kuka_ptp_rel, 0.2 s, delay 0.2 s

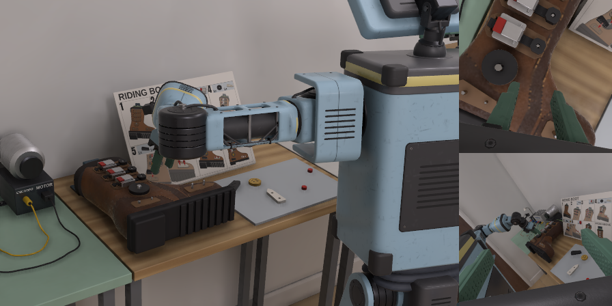R joints 46 48 5 123 -55 70 -3, 343 -204 486, 12 99 -7, 93 -14 -35, 110. L joints 88 109 -89 127 -109 70 56, 283 549 174, 27 19 -94, 56 -83 -1, 40. Torso joints 513. Base. Camera -1331 857 978, 87 -26 -42, -27 -96 5

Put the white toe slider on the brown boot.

L: PTP_REL {A1 -1.07, A2 -5.82, A3 1.32, A4 4.52, A5 -1.85, A6 3.13, A7 7.17}
L: GRIP(40.5)
